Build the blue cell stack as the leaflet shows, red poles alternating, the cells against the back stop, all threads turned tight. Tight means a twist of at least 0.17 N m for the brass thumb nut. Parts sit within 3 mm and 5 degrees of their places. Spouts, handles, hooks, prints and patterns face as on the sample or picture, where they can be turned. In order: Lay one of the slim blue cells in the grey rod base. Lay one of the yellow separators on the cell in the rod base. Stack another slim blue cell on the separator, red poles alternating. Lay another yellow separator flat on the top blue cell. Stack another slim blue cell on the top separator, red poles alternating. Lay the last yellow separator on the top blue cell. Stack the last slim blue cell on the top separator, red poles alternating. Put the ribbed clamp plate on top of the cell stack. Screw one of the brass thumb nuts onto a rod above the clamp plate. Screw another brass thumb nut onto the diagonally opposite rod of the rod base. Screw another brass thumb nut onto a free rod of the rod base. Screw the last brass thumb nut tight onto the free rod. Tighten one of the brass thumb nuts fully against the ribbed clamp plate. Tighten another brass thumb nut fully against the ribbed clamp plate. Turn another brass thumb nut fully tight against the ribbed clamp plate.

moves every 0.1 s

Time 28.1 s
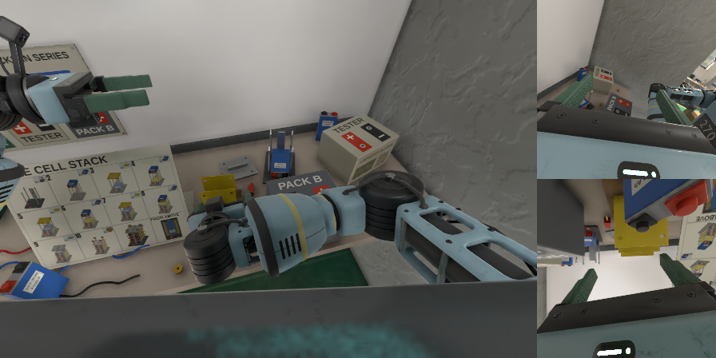C549 R474616333491552585404517479110e553582307 L454547342593508535536477410110e379589265

R485508492503506513500
R490506494502504509500
R495503497501502505500
hold
hold
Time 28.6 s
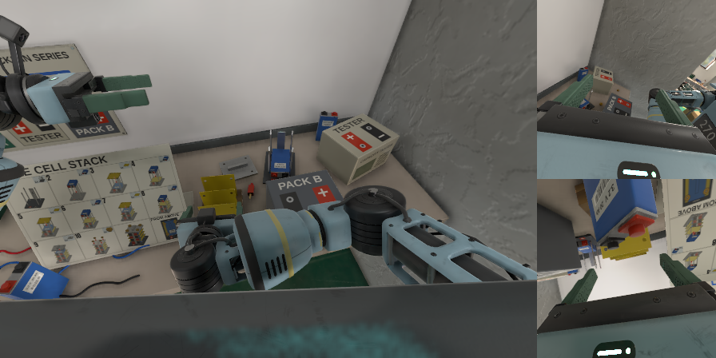C549 R468618330489547587401500488110e549586303 L454547342593507535536477410110e379589265

hold
R500500500
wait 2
R498506506500497499500
R497512511500495499500
R498515514500496500500
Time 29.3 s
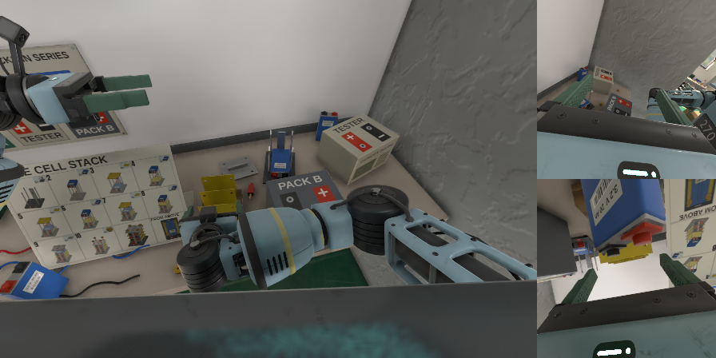C549 R467622333486548587401501483110e550586304 L454547342593508535536477410110e379589265

R498516513
R498515511500499500500e500501499
R498513508e499500500
R499507505
hold
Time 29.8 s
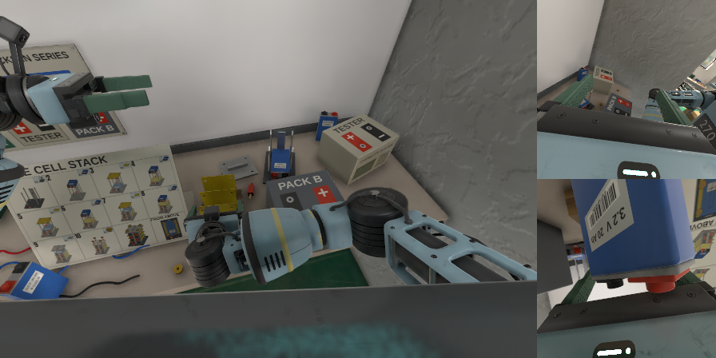C549 R467628338484548587402500482110e551587303 L454547341593508535536477410110e379589265

hold
R500499500500500500484
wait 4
R500500500500500500495
hold
hold
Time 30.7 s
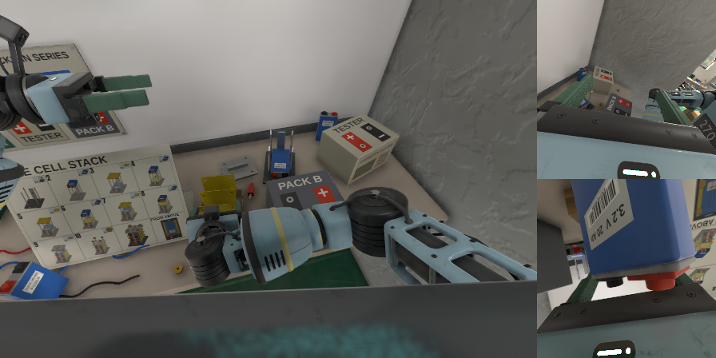C549 R467628338484548587402500482098e551587303 L454547341593507535536477410110e379589265

R500490500
R500479499500499499500
R500474499499498496500
R500474500499497492500
R500476501499494488500e498478510
